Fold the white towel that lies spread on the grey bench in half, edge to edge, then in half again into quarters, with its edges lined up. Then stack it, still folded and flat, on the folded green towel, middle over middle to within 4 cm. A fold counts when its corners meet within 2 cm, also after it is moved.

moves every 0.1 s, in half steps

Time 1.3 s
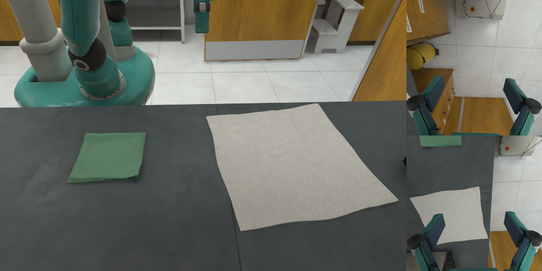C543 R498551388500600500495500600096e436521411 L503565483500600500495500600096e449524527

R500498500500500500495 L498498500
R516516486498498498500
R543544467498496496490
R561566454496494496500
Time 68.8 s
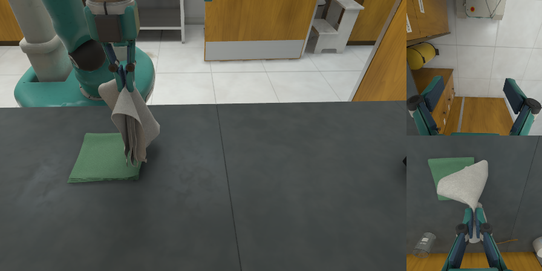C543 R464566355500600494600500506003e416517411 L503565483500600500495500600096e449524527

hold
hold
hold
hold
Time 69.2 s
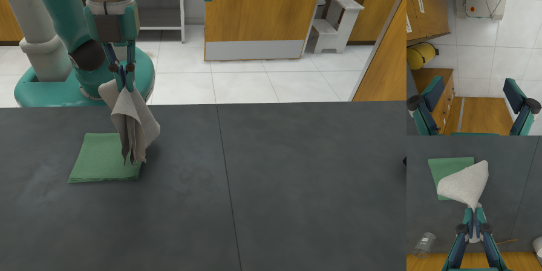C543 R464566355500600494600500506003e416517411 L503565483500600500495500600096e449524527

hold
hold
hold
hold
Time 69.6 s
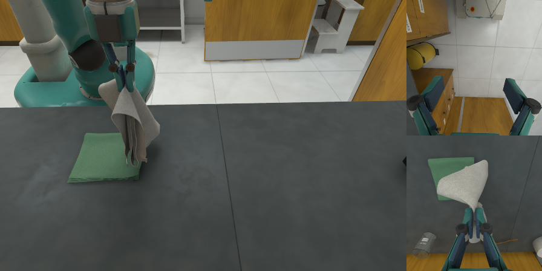C543 R464566355500600494600500506003e416517411 L503565483500600500495500600096e449524527

hold
R544498511502512500500
R589502522504524500500
R611506529506528500500
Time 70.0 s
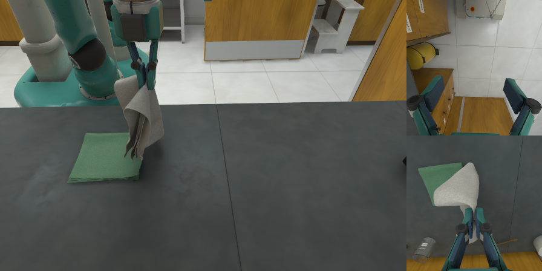C543 R476567358499600496600501495003e421519408 L503565483500600500495500600096e449524527

R605512529506528498500
R579530526506528496500
R547550519504526498500
R496560508502516498500
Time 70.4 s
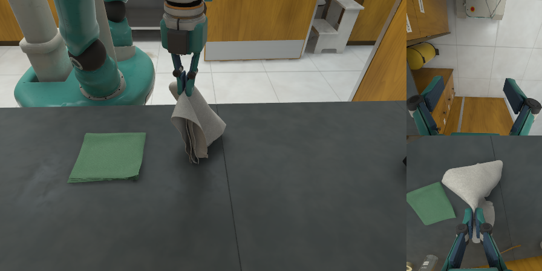C543 R491575363499600500597501476003e433524404 L503565483500600500495500600096e449524527

R452560501502508498500
R424550494
R418542492500500500500
R416534490
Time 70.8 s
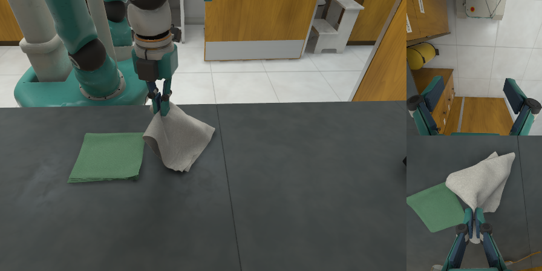C543 R476586362500600500597500474003e422520407 L503565483500600500495500600096e449524527

R414528490500496502500
R412522488500494500500
R410516486500494500500
R410514486500494502500
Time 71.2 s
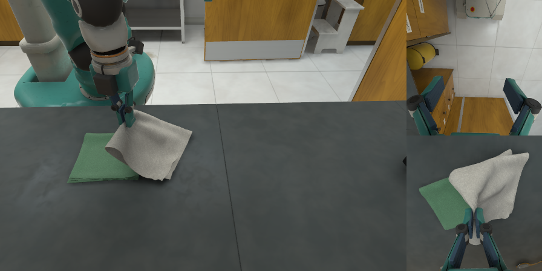C543 R457591359501600500598499478003e413517413 L503565483500600500495500600096e449524527

R418512488500494502500
R448506493
hold
hold
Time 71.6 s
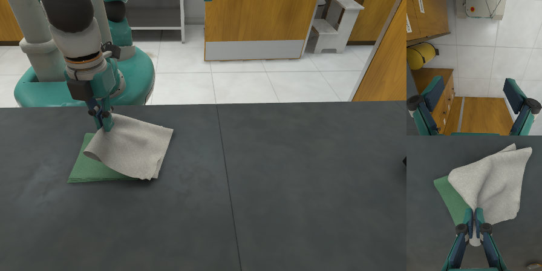C543 R447593358500600500598500480003e411515417 L503565483500600500495500600096e449524527

hold
hold
hold
R474512493500490500500
R450528487500482500500
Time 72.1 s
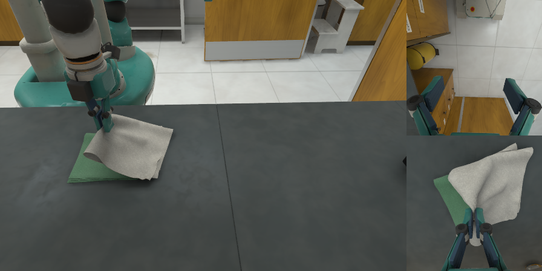C543 R446594357500600500599500483003e411515417 L503565483500600500495500600096e449524527

R442534486498482500500
R444536488498482500500
R450538489500482500500
R456538491500484500500
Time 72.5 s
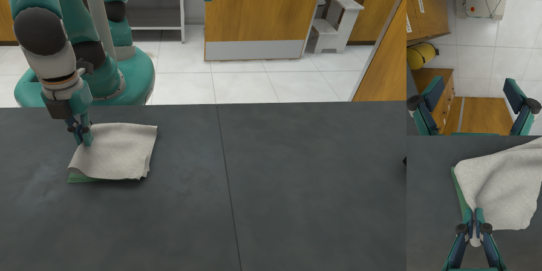C543 R434603355500600500600500497003e412515416 L503565483500600500495500600096e449524527

R464536493500488502500
R470532497500492502500
R482518498
hold
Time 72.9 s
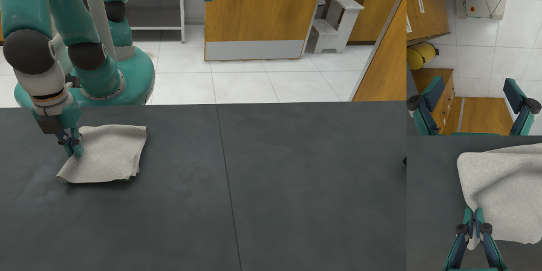C543 R428610354500600500600500503003e413516414 L503565483500600500495500600096e449524527

hold
hold
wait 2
R494498500500500500510
R490498500500500500517
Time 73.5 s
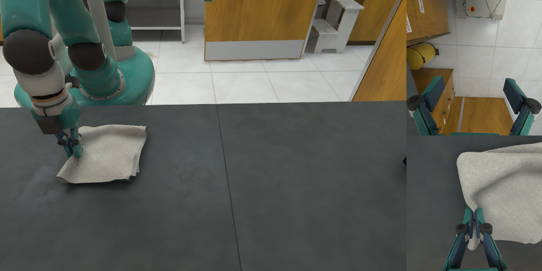C543 R427609354500600500600500503003e413516414 L503565483500600500495500600096e449524527

R484498500
R480498499500500500518
R476496499
R476494499500500500503
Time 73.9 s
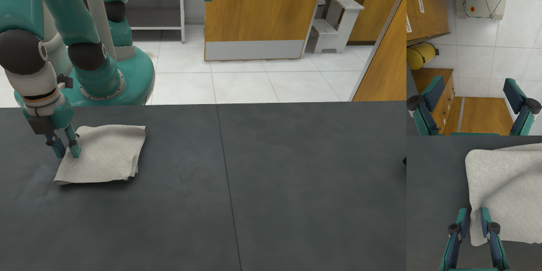C543 R423609353500600500600500503022e412516415 L503565483500600500495500600096e449524527

R478490499
R484482500
R496460500
R510442504500500500504
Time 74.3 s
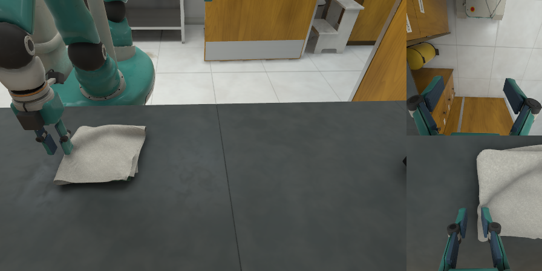C543 R420605353500600500600500503024e412515417 L503565483500600500495500600096e449524527

R536446513
R558460518
R571474520
R577482522
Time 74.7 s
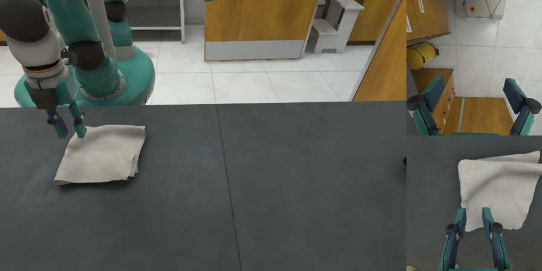C543 R431596357499600500600501503028e410514421 L503565483500600500495500600096e449524527

R581490524
R585498524500500498503
R587504522
R579508520
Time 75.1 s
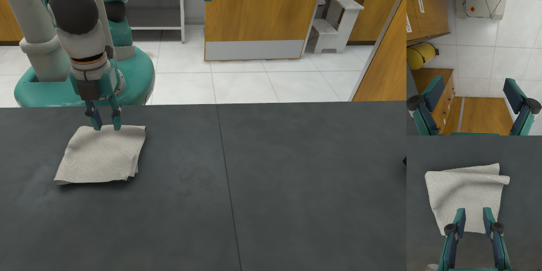C543 R450596362499600500600501503031e410515418 L503565483500600500495500600096e449524527

R550506513
hold
hold
hold
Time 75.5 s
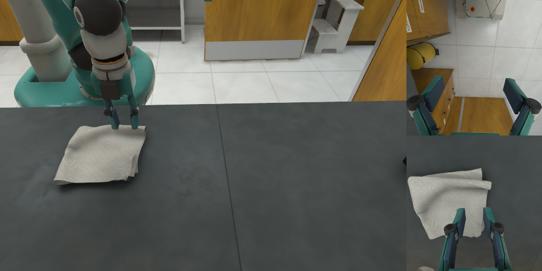C543 R456596363500600500600500503031e412516415 L503565483500600500495500600096e449524527

hold
hold
R498530502
R496560508
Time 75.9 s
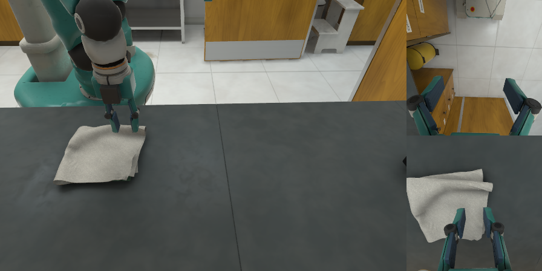C543 R456601364500600500600500503031e412516415 L503565483500600500495500600096e449524527

R495558520
R495536534
R495512542
R495498540
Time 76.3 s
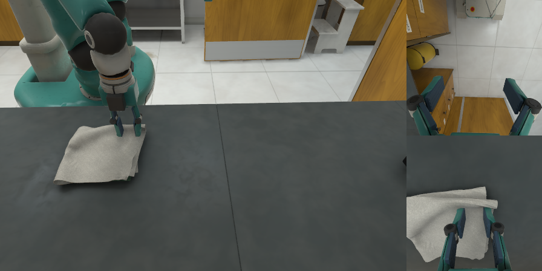C543 R455608371500600500600500503031e411516416 L503565483500600500495500600096e449524527

R497494534
R499496530
R499504520
R498512510
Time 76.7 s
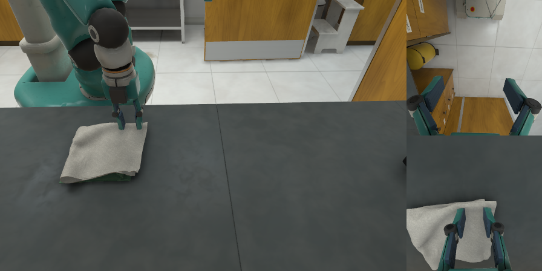C543 R455609377500600500600500503031e408515419 L503565483500600500495500600096e449524527

R500514504
R500504500
R500466496500500500497
R500432486
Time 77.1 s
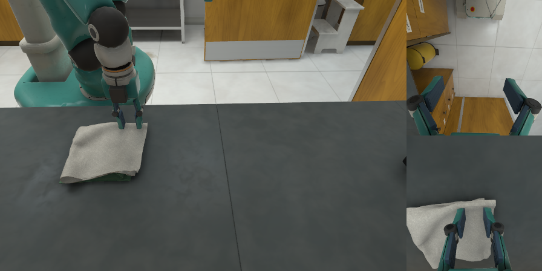C543 R455605376500600500600500503031e408515419 L503565483500600500495500600096e449524527

R505432458
R510454430
R514476410
R515486400
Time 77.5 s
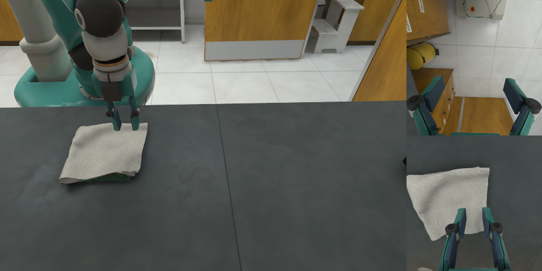C543 R457597360500600500600500503028e412516415 L503565483500600500495500600096e449524527

R515492396
R513496402
R508498438500500500503
hold
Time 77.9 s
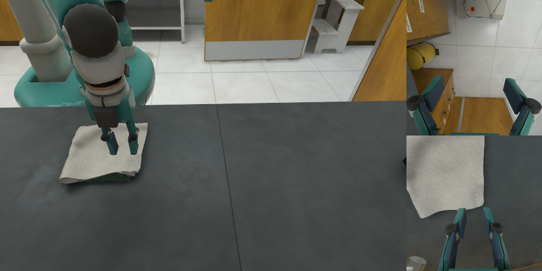C543 R460596344500600501600500503030e421522402 L503565483500600500495500600096e449524527

hold
hold
R500498498
hold
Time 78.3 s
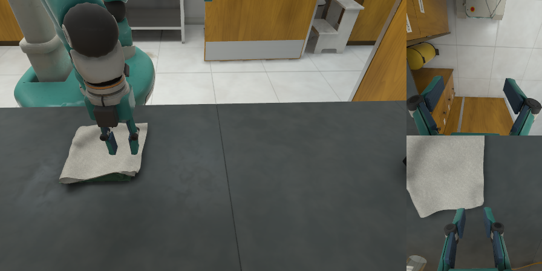C543 R460596344500600500600500503031e421522402 L503565483500600500495500600096e449524527

hold
hold
R506498492500516500500
R514500484500532500500
R519502480500536500500
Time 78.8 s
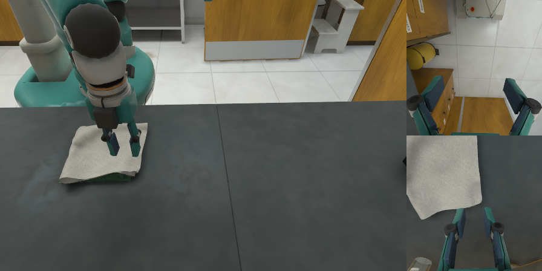C543 R461596342500600500600500492031e422523401 L503565483500600500495500600096e449524527

R519500478500536500500
R519500480500536500500
R519500480498536500500
R519500480498536500500
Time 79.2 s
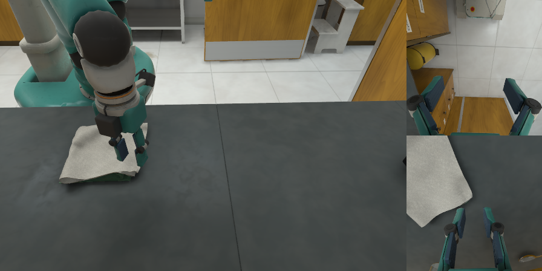C543 R465597338500600500594500465031e426526397 L503565483500600500495500600096e449524527

R519500480500536500500
R519500480500538500500
R519500480500538500500
R517500480500536500500
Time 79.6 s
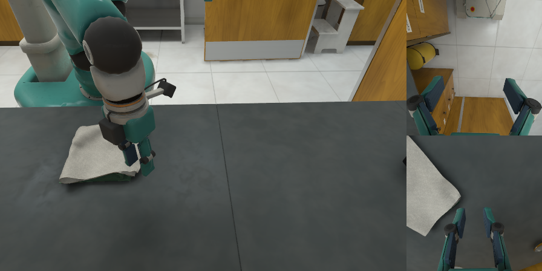C543 R469597334500600500580500440031e430530393 L503565483500600500495500600096e449524527

R517500478500536500500
R519500480500536500500
R519500480500536500500
R519500480498536500500
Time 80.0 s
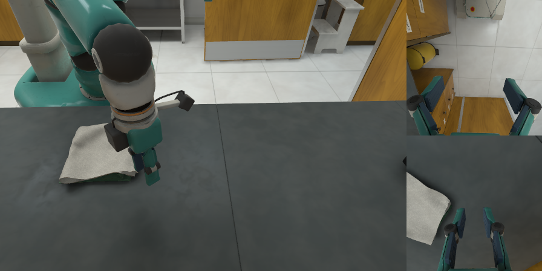C543 R473598329499600501561501421031e434535388 L503565483500600500495500600096e449524527

R519500480498536500500
R519500480500536500500
R517500478500536498500
R517500480500536498500
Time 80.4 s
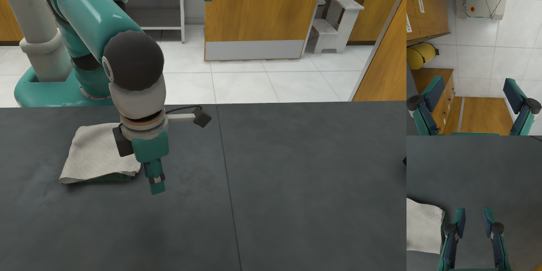C543 R478598325500600500537500407031e438541385 L503565483500600500495500600096e449524527

R517500480500536500500
R519500480500536500500
R517502480500534500500
R510500488500520500500
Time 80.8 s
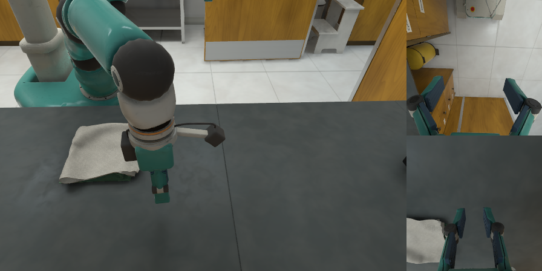C543 R481599321500600501511501401031e443548380 L503565483500600500495500600096e449524527

hold
R500496500498500500500
hold
hold
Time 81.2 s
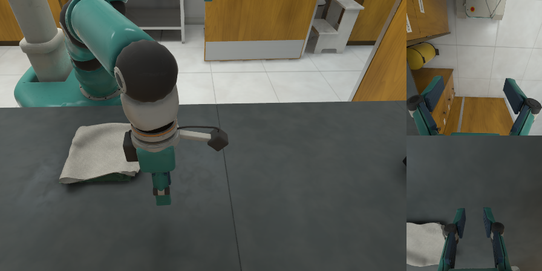C543 R482598320500600500508500400031e443549380 L503565483500600500495500600096e449524527

R468496517500500500510
R437494536500500500521
R419488550
R415492554500500500532
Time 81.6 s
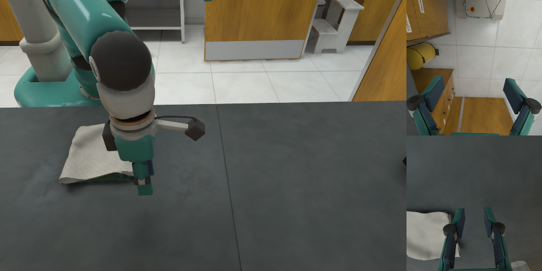C543 R471598327500600499508499400037e433536388 L503565483500600500495500600096e449524527

R412496556
R412498556502500500521
R413498554
R413500552502500502503
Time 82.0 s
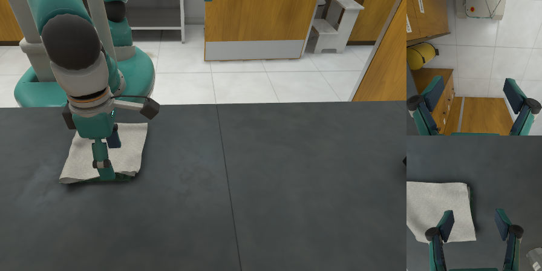C543 R452598338501600499508499400070e420523401 L503565483500600500495500600096e449524527

R413500548
R415502546
R425514540
R437530534
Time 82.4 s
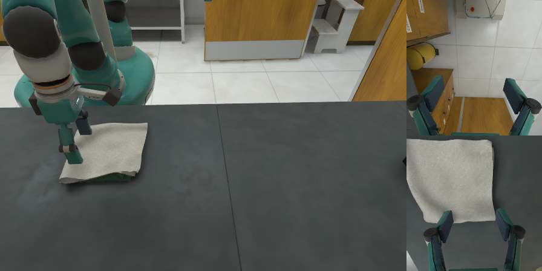C543 R435599348500600500508500400073e413517412 L503565483500600500495500600096e449524527

R457544523
R480550509
R494546502
R498532500500500500500
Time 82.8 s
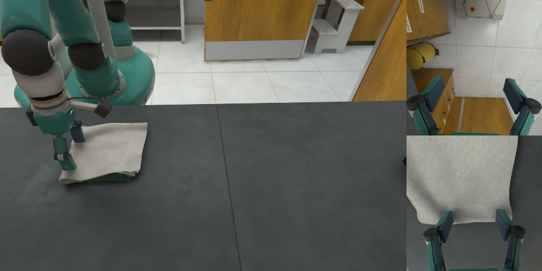C543 R429610351500600500508500400073e413517412 L503565483500600500495500600096e449524527

R498518500
R498510500
hold
hold
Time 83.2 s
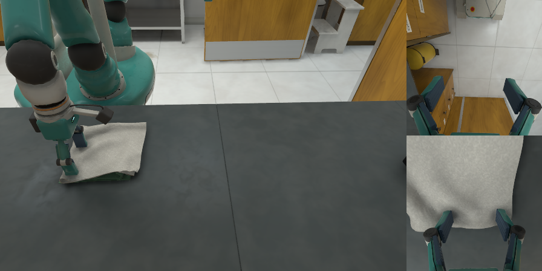C543 R429613351500600500508500400073e413517411 L503565483500600500495500600096e449524527

R502478500
R506444498500500500484
R526430491
R550442483500500500466
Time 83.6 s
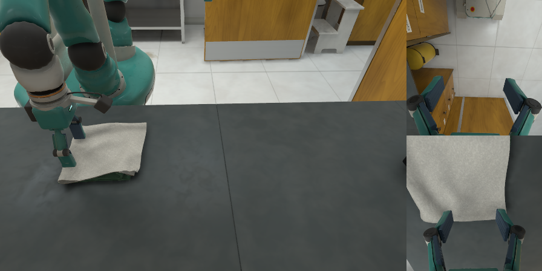C543 R431604350500600500508500400072e413516414 L503565483500600500495500600096e449524527

R573464474
R587480470500500500465
R593492471
R595500469500500498490
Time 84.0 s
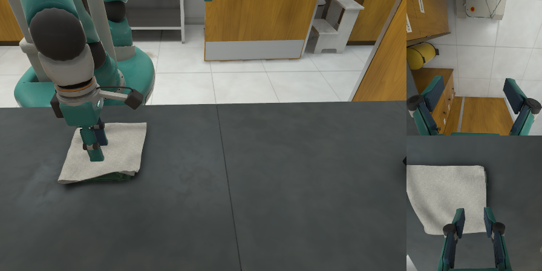C543 R449598345499600500508500400031e417520406 L503565483500600500495500600096e449524527

R597508469
R597514471
R571510478
R532504491
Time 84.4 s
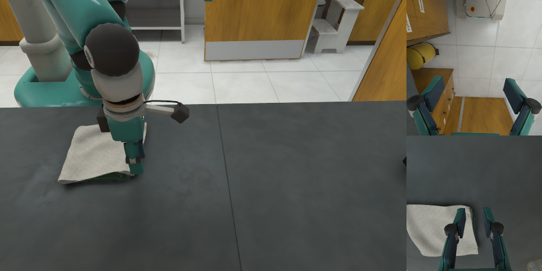C543 R468601338499600501508501400030e427527396 L503565483500600500495500600096e449524527

hold
hold
hold
hold
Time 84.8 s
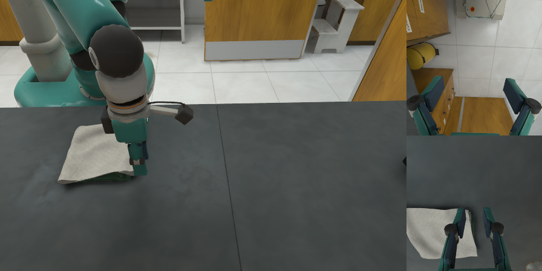C543 R469601338500600500508500400030e428528395 L503565483500600500495500600096e449524527

R492506500500500500490
R486514502500500500480
R486518504
R486520504500500500472
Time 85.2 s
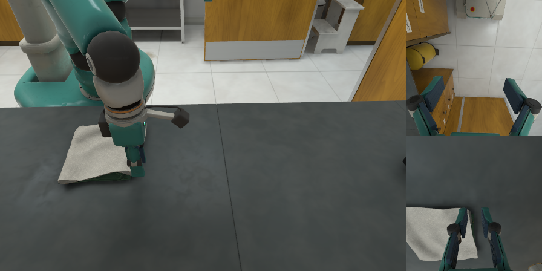C543 R467604339500600500508500400018e427527396 L503565483500600500495500600096e449524527

R486520502
R486520502
R490522504
R496522502
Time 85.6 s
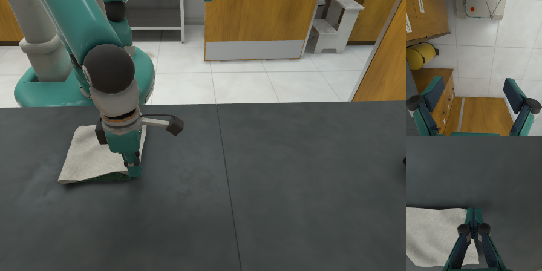C543 R464609339500600500508500400000e426527395 L503565483500600500495500600096e449524527

R500520504
R500516504
R500510504
R498504502
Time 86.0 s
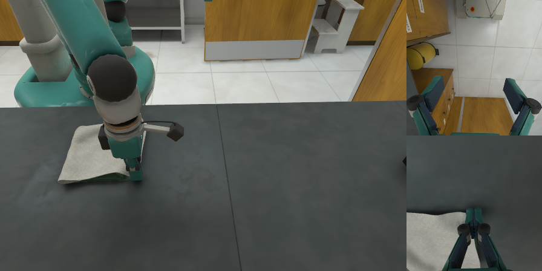C543 R464613340500600500508500400000e426528395 L503565483500600500495500600096e449524527

hold
R500494500
R502472498
R506450492500500500510
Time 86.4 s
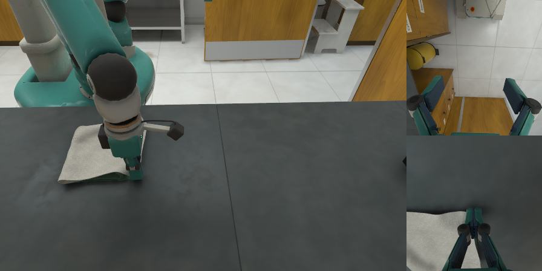C543 R464611340500600500508500400000e426527395 L503565483500600500495500600096e449524527

R519446476500500500508
R535458459500500500512
R548472445
R552478439500500500515
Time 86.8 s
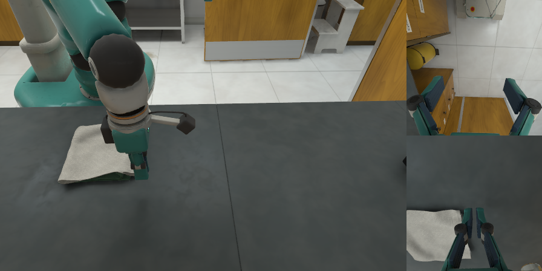C543 R471602332500600500508500400007e431532391 L503565483500600500495500600096e449524527

R548482443
R541486449
R539488453
R527492467
